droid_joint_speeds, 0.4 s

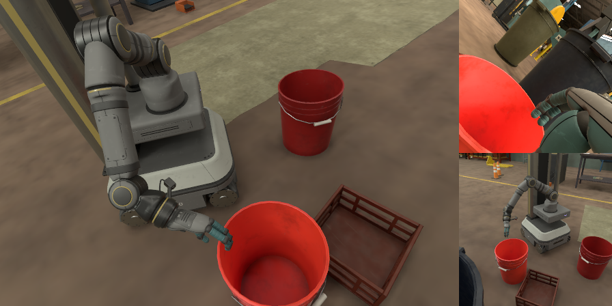R joints 99 50 3 92 86 49 -134, 159 -517 349, 32 -20 -93, 78 -49 37, 55, tips 13 6 105, 18 73 105, 3 73 105. Torso joints 44. Camera 224 -796 886, 1 71 -71, 98 -16 -15

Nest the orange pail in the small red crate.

[0.05, 0.10, 0.04, -0.04, 0.01, -0.01, -0.08, 0.46, -0.001, 0.010, 0.001, 0.000, -0.017, 0.002, 0.000, -0.016, 0.000, -0.002]
